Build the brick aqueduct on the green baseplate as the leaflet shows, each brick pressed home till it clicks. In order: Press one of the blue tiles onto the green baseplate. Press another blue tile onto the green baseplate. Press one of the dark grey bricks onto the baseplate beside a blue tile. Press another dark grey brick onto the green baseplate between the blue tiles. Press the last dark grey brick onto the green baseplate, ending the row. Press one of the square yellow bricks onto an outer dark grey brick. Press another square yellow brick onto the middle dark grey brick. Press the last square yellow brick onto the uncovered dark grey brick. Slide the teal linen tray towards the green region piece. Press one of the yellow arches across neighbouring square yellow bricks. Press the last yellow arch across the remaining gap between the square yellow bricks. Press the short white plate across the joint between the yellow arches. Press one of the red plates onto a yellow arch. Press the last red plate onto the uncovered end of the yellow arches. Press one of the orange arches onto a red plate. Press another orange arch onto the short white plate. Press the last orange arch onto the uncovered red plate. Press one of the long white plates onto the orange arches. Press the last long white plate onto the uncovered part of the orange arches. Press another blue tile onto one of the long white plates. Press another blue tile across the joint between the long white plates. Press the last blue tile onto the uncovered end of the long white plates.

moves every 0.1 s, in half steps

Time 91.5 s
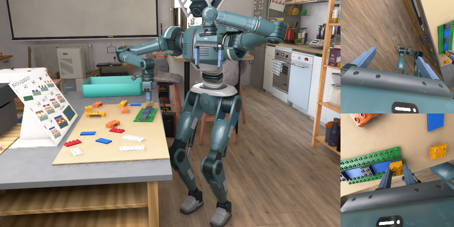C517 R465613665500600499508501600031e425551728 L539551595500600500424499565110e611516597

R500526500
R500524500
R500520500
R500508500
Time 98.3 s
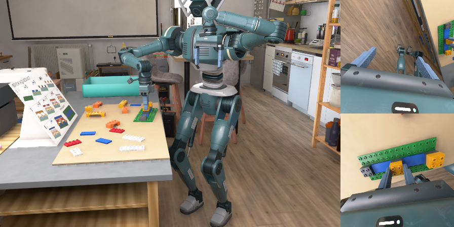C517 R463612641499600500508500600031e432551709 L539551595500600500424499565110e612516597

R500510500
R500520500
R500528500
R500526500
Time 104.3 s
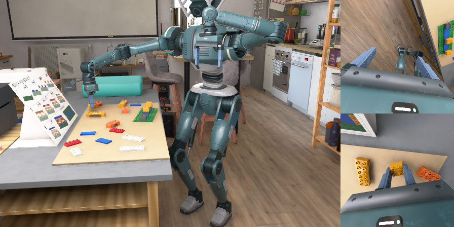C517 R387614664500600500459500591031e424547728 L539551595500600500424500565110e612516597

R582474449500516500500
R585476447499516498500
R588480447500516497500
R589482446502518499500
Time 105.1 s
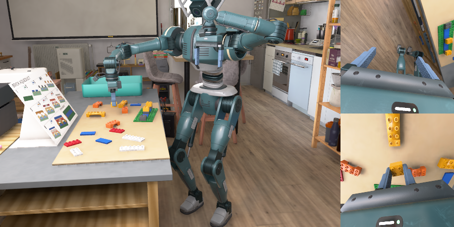C517 R423607641500600499482501598031e427545717 L539552595500600500424500565110e611516597

R589494446502518499500
R588496447500516500500
R589498446500516500500
R589502446499518498500
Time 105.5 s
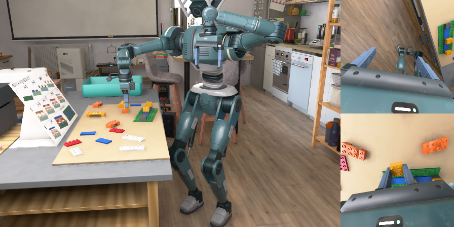C517 R441606629500600500494500600031e432545705 L539551595500600500424500565110e611516597

R588506447499518498500
R579510451500516500500
R569514459500512500500
R552516469500510500500
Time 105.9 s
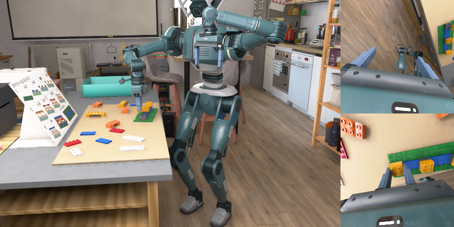C517 R457608619500600499505501600031e440547694 L539551595500600500424500565110e611516597

R534518479
R519512488500504500500
R506506495
hold
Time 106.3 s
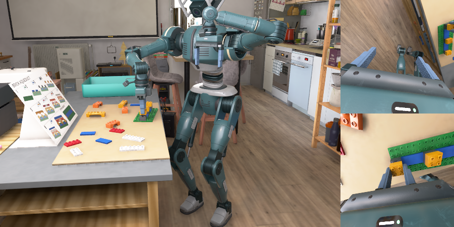C517 R460610617499600499508501600031e444548690 L539551595500600500424500565110e611516597

hold
hold
R497506500
R497512500
R500512497
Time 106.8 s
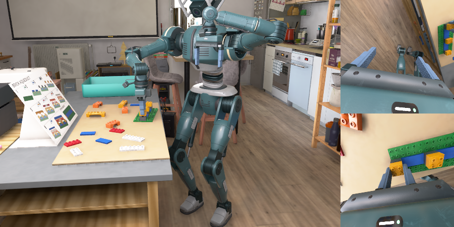C517 R460612617500600499508501600031e444549690 L539551595500600500424499565110e611516597

hold
R503502500
R502500503
R500504503
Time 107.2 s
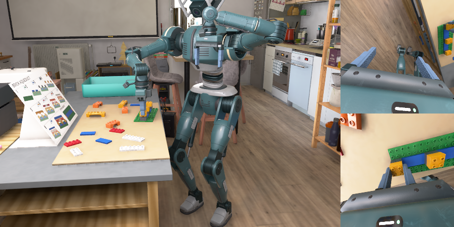C517 R460612617499600499508501600031e444549690 L539551595500600500424499565110e611516597

R498508501
R499518498502500499500
R499526498
R497526500
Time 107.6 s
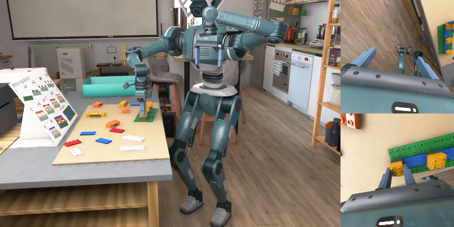C517 R460613617500600500508500600031e445550690 L539551595500600500424500565110e611516597

R497522500
R497512500
R497504500
R497502500
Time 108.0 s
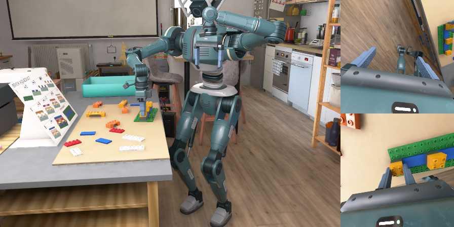C517 R460613617500600500508500600031e445550690 L539552595500600500424499565110e612516597

hold
hold
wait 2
R500502500500500500510
hold
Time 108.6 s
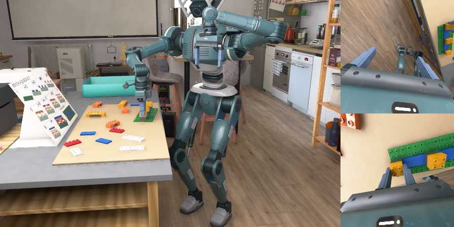C517 R460613617500600500508501600035e445550690 L539551595500600500424499565110e611516597

hold
hold
R500494500500500500503
R500478500
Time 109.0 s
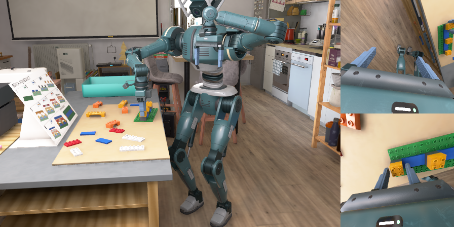C517 R460613617500600500508500600044e445550690 L539551595500600500424499565110e611516597

R496462508
R484462539500498500500
R471468574
R463474598500498500500
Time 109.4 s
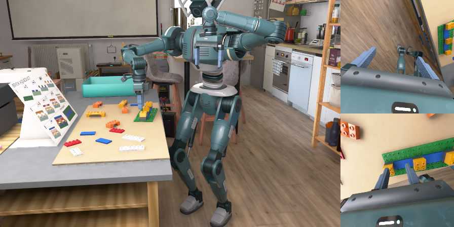C517 R455605630500600499507501600044e434546702 L539551595500600500424499565110e611516597

R462476603500496500500
R462478603
R461480604500498500500
R459482606500498500500
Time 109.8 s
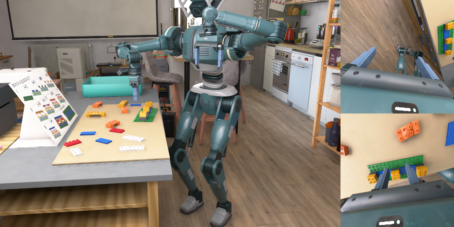C517 R449601649500600499505501600044e426544718 L539551595500600501424499565110e612516597

R459482606501496502500
R461484604
R461484604
R461486604502498499500
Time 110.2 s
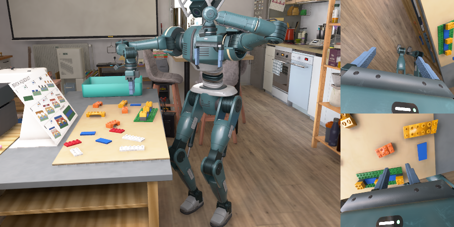C517 R441598671500600499503501600044e422541741 L539551595500600501424499565110e612516597

R459486606502496499500
R459488606
R461488604501498502500
R461490604501496502500
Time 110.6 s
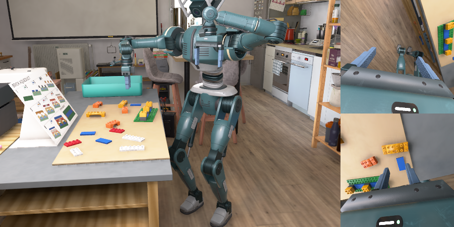C517 R432595696500600499501501600044e427537772 L539551595500600500424499565110e612516597

R461490604
R460492607
R461492604501498502500
R459494606501496502500
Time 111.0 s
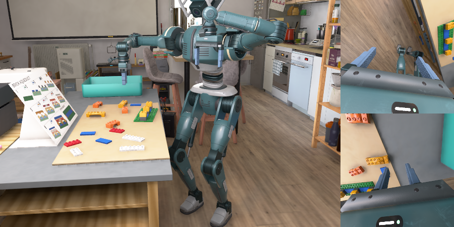C517 R425593716500600499499501600044e436534788 L539551595500600500424499565110e612516597

R459496606
R460498607502498499500e565488571
R462498606e566488558
R461502604501498502500e564492552
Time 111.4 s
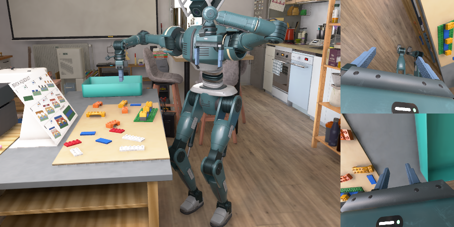C517 R417593738500600499498501600044e450530803 L539551595500600500424499565110e612516597

R462506603501496502500e557490540
R464508589
R472510576
R479512553
